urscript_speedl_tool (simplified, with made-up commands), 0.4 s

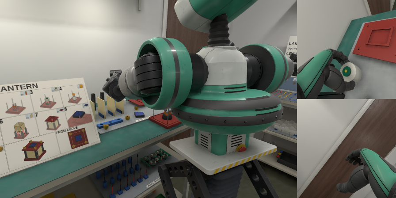R 351 84 1178, -26 77 59, -32 -64 70, 71, tips 15 4 125, 21 90 125, 4 90 125, -12 90 122, -27 91 109. L -173 367 1124, 1 100 0, 0 0 -100, 51, tips 15 -14 124, 24 -80 126, 6 -80 125, -10 -40 65, -21 -39 59. Base. Camera 416, 1 30 95, 100 -4 0

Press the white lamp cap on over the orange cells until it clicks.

right: speedl(in_tool([0.000, 0.000, 0.000, 0.00, 0.00, 0.00]), a=5)
right: rq_move(65)
right: set_thumb([0.000, 0.000, 0.000])
right: set_index([0.000, 0.000, 0.000])
right: set_middle([0.000, 0.000, 0.000])
right: set_ring([0.000, 0.000, 0.000])
right: set_little([0.000, 0.000, 0.000])
left: speedl(in_tool([0.000, 0.000, 0.000, 0.00, 0.00, 0.00]), a=5)
left: rq_move(161)
left: set_thumb([0.005, -0.027, -0.011])
left: set_index([-0.002, 0.020, -0.005])
left: set_middle([0.000, 0.017, -0.005])
left: set_ring([0.000, 0.000, -0.010])
left: set_little([0.002, -0.003, -0.004])
set_base([0.000, 0.000, 0.000])
